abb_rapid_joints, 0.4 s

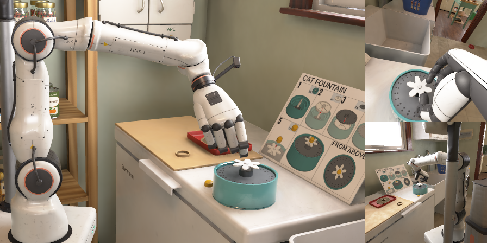R joints -16 -7 109 -65 79 91, 588 11 117, 34 8 -94, 23 -97 0, 15, tips 24 40 155, 24 93 157, 9 61 102, -13 57 91, -30 55 83. Torso joints 306. Base. Camera 441 -1340 596, 0 96 -28, 100 2 4
MoveAbsJ [-16.4,-6.6,108.6,-64.6,78.9,91.0], vmax, fine, tool0;
g_MoveTo 15.3;
Set_thumb [24.3,40.3,154.8];
Set_index [24.4,92.7,156.7];
Set_middle [9.2,61.2,102.2];
Set_ring [-13.5,56.6,91.4];
Set_little [-30.1,54.5,82.6];
Set_torso [305.6];
Set_base [0.0,0.0,0.0];

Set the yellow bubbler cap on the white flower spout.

MoveAbsJ [-26.8,-5.4,110.6,-72.1,98.6,104.6], vmax, fine, tool0;
g_MoveTo 14.7;
Set_thumb [24.4,40.2,154.9];
Set_index [24.8,93.3,156.9];
Set_middle [9.2,61.4,105.4];
Set_ring [-14.5,56.7,93.3];
Set_little [-30.1,55.6,84.6];
Set_base [-0.1,0.1,0.0];
